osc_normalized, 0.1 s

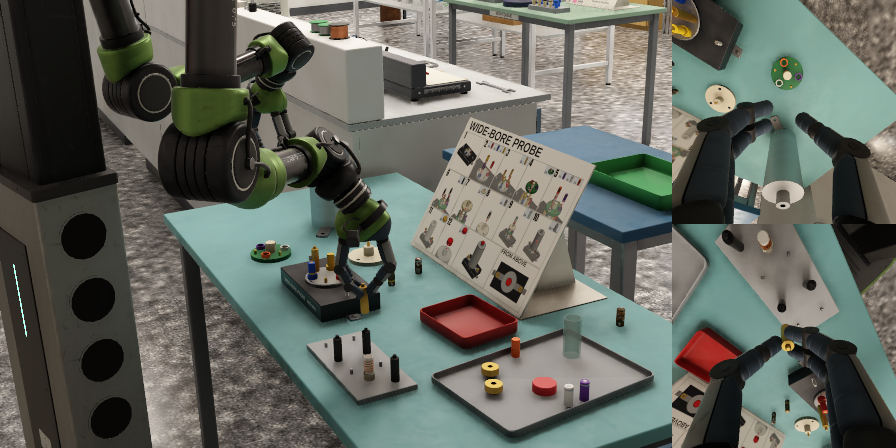R 333 -150 880, 0 0 -100, -69 72 0, 2, tips 0 -9 145, 12 9 146, -12 10 146. L 477 326 988, 0 0 -100, -26 97 0, 25, tips 0 22 146, 12 -20 147, -12 -20 147. Base. Camera -549 -1254 1511, 56 75 -34, 79 -61 -5

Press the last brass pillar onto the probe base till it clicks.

[0.055, 0.139, 0.006, 0.000, 0.000, 0.000, 1.00, 0.000, 0.000, 0.000, 0.000, 0.000, 0.000, 0.000, 0.000, 0.000, 0.000, 0.000, 0.000, 0.000, 0.000, 0.000, 0.61, 0.000, 0.000, 0.000, 0.000, 0.000, 0.000, 0.000, 0.000, 0.000, 0.000, 0.000, 0.000]
